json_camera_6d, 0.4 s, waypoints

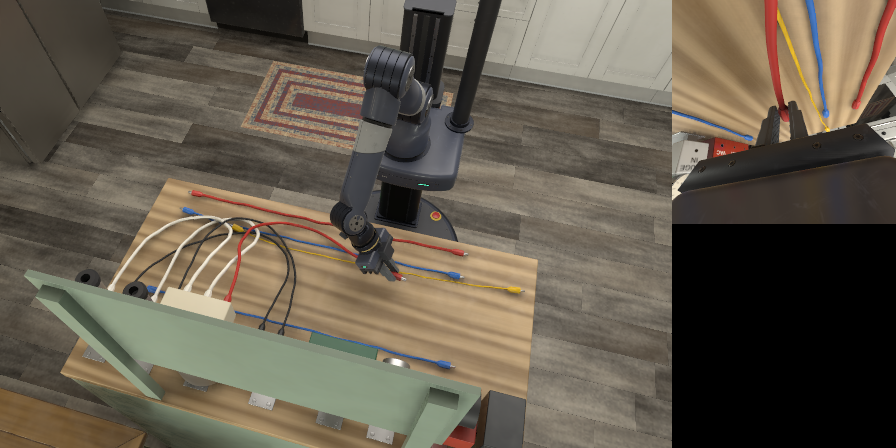R 144 126 1382, 52 63 58, 39 -78 50, 16. Base. Camera 1288, -1 -54 -84
{"arm": {"position": [0.144, 0.126, 1.382], "rotation": [-0.764, 0.034, 0.644, 0.386, -0.776, 0.498], "gripper": 0.016}, "base": [0.000, 0.000, 0.000]}

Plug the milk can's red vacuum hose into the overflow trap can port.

{"arm": {"position": [0.131, 0.059, 1.269], "rotation": [-0.552, -0.221, 0.804, 0.747, -0.561, 0.358], "gripper": 0.009}, "base": [0.000, 0.000, 0.000]}
